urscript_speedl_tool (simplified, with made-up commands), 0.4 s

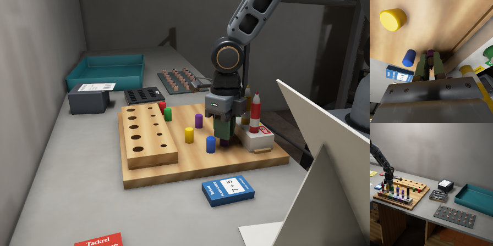R 89 327 654, 1 100 0, 60 0 80, 13. Base. Camera 386, -1 42 91, 100 2 0

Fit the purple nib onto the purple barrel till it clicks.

speedl(in_tool([0.000, 0.001, -0.079, 0.00, 0.01, -0.13]), a=5)
rq_move(254)
set_base([0.000, 0.000, 0.000])
